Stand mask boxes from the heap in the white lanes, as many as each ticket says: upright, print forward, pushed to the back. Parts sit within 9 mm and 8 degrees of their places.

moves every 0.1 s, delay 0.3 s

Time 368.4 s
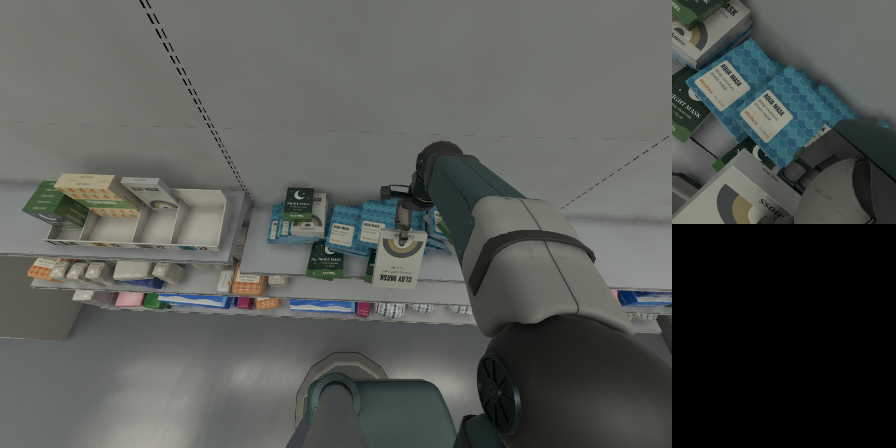C562 R537643315493580441509560580015t515531624i521561625m504563625e532546243 E590562

R499499499 B474500499
B470500499
B466500499
B463500499
B459500499
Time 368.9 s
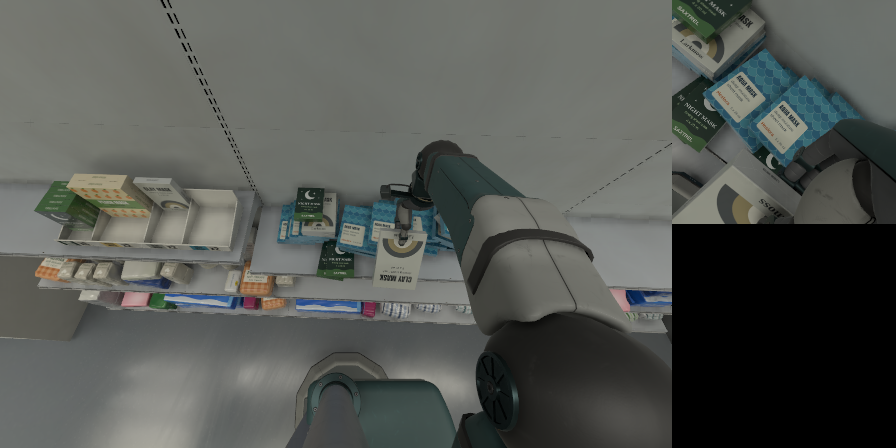C562 R537643315493580440509560579015t515531624i521561625m504563625e532546243 E590562

B456500499
B452500499
B449500499
B446500499
B444500499
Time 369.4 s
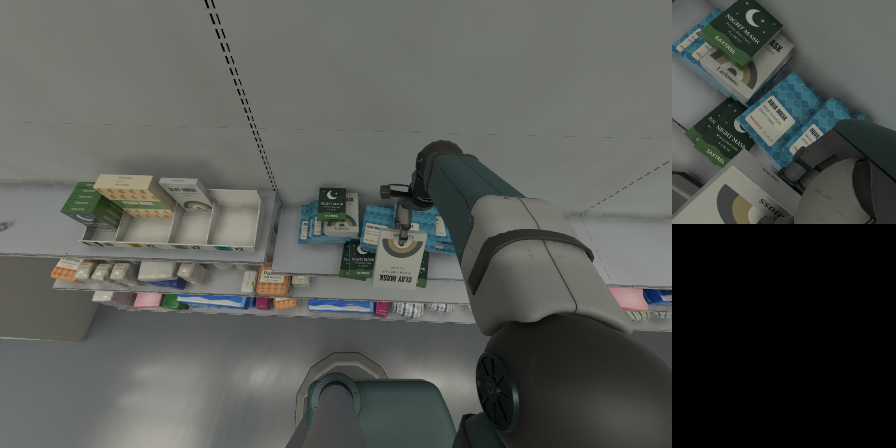C562 R537643315493580440509560579015t515531624i521561625m504563625e530546243 E590562

B441500498
B439500498
B436500498
B433500499
B432500498
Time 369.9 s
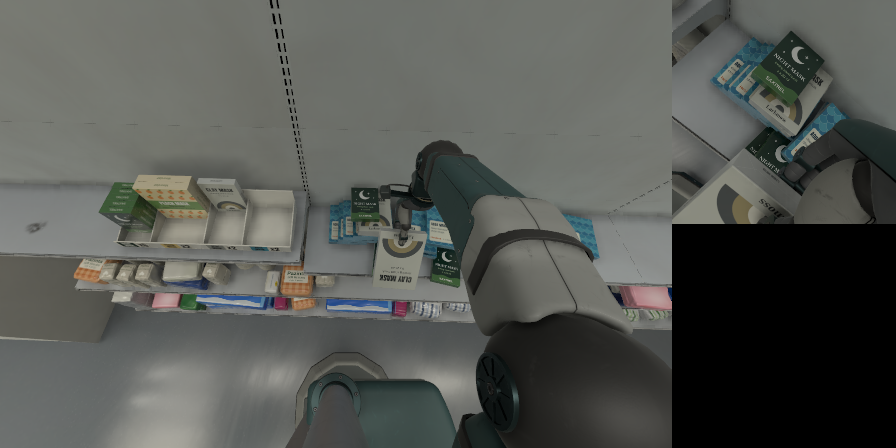C562 R537643315493580440509560579015t515531624i521561625m504563625e533546243 E590562

B431500498
B429500498
B428500498
B426500498
Rt502525490i499486495m501493497 B425500499
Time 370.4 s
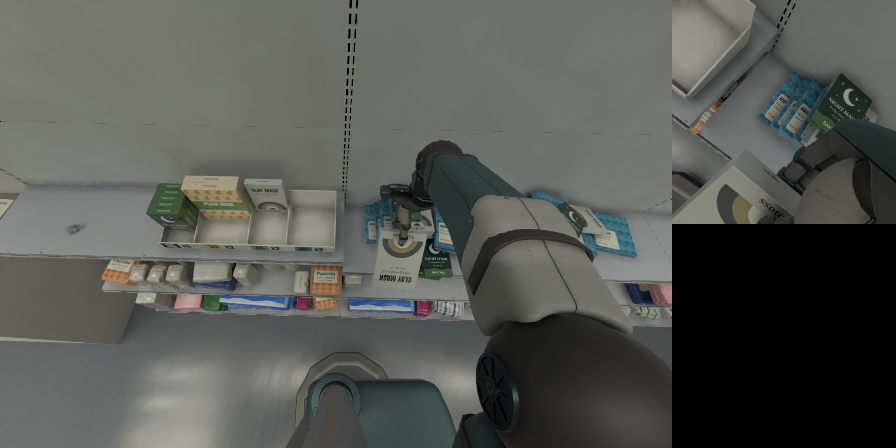C562 R537643315493580440509560579015t515531624i521561625m504563625e529546243 E590562

B425500499
B425500498
B425500498
B424500498
B425500498
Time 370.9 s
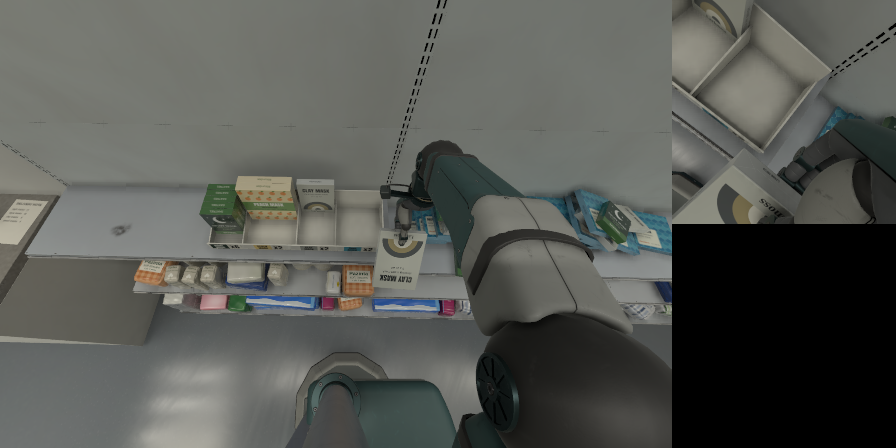C562 R537643315494580440509560579015t515532624i520561625m504563625e529546243 E590562

B424500498
B425500498
B427500498
B428500498
B429500498
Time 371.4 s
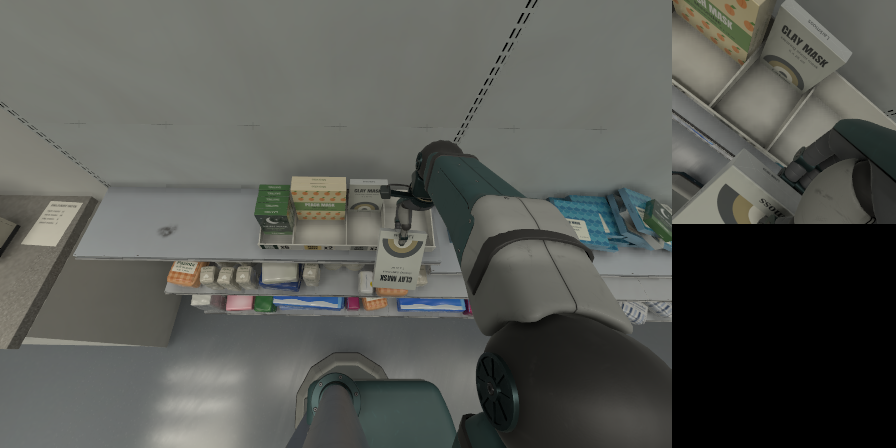C562 R537643315494580440509560579015t515532624i520561625m504563625e533546243 E590562

B431500498
B433500499
B435500499
B437500498
B439500498
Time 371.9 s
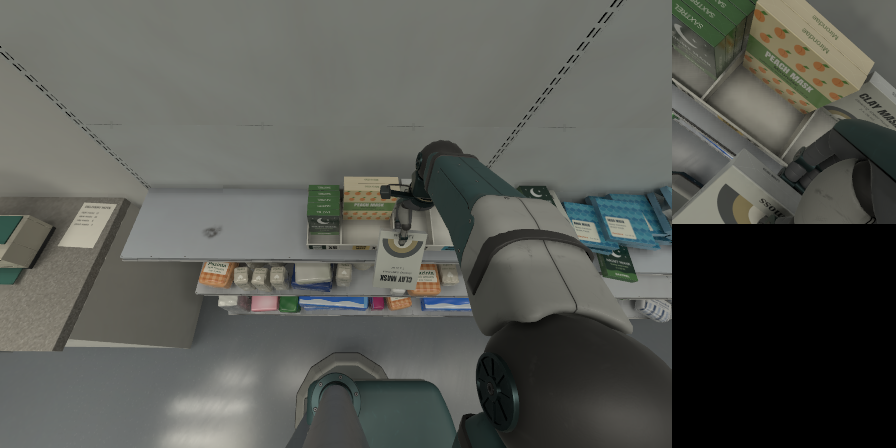C562 R537643315494580440509560579015t515532624i520561625m504563625e529546243 E590562

B441500499
B444500499
B448500499
B451500499
B454500499
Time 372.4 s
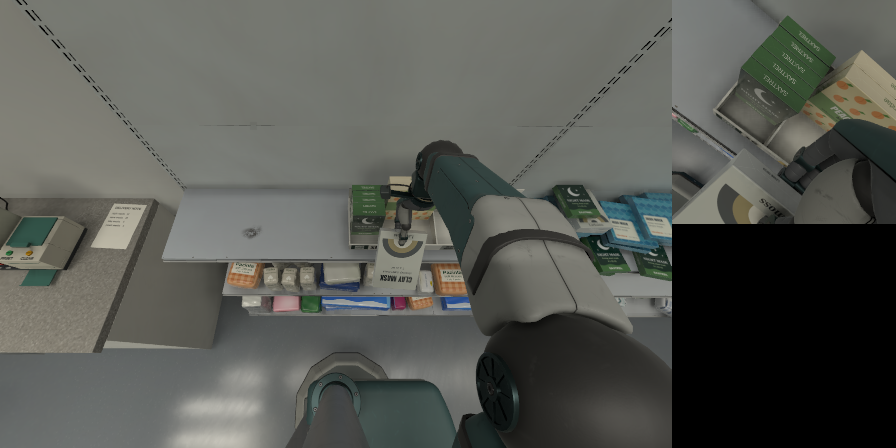C562 R537643315494580440509560579015t515532624i520561625m504563625e530546243 E590562

B457500498
B461500499
B464500499
B468500499
B471500499
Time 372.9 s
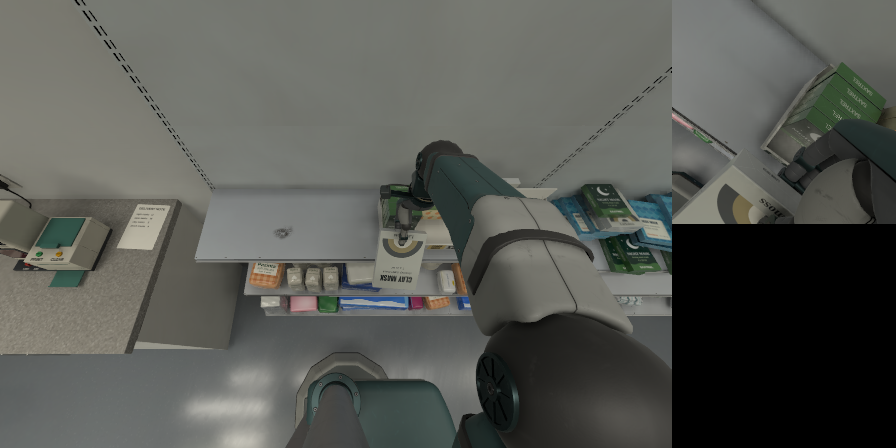C562 R537643315494580440509560579015t515532624i520561625m504563625e531546243 E590562

B476500500
B480500500
B484500500
B487500500
B492500500
